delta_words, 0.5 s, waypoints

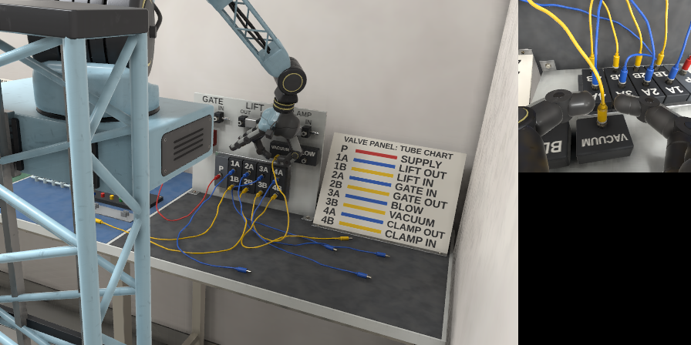R 74 478 1422, -7 96 27, -91 -18 38, 20, tips 0 -23 158, 30 124 157, 0 20 160, -30 125 157. Camera 1528, 2 34 94, 100 -6 0

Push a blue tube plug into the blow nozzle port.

R left 12 up 46 near 36 tipaway 1 cw 11 tipleft 1 close 1t500501500i500500500m500501500r500500500
